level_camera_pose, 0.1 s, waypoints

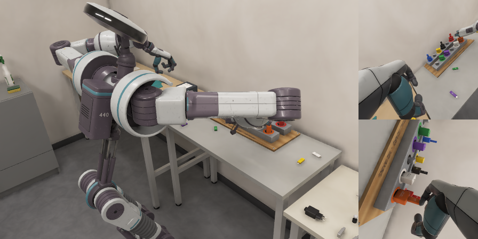R 410 860 1433, 93 34 -14, 15 -2 99, 15, tips 24 33 133, 26 83 135, 9 54 93. L -145 681 1767, 0 100 1, -92 0 -38, 15, tips 24 -33 133, 26 -82 135, 9 -55 92. Base. Camera 1008, -5 50 87, 100 9 0
R602715608593534486515498599015t500500500i500500500m500500500 L464670692500600501408500462015t500500500i500500500m500500500 B500500500

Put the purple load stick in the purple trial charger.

R600710611593534485515500599014t500501500i500501501m500501499 L464670692500600500408500462016
